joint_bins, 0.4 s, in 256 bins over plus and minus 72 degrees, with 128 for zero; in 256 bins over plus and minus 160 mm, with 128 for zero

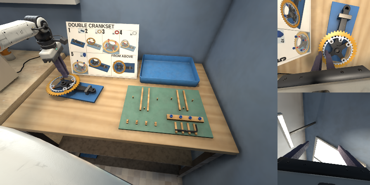R joints 167 -6 145 8 90 57 -124, 385 -15 1883, 63 71 32, 44 2 -90, 128. L joints 89 66 -95 49 -86 84 -79, 478 619 924, 0 0 -100, -88 -47 0, 15. Torso joints 391. Base. Head 22 48. Camera 143 30 1359, 62 26 -74, 38 -92 0

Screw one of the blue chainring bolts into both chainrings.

128 128 128 128 128 128 128 255 135 129 122 130 130 130 130 28 128 128 128 128 128 128
